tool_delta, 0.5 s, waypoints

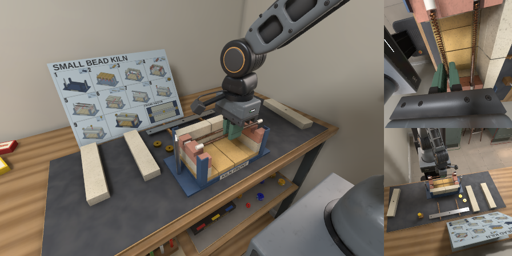R 103 272 372, 0 100 0, -52 0 85, 10. Base. Camera 410, -1 57 82, 100 1 0

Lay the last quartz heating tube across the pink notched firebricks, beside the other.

R500500520500500500498 B500500500
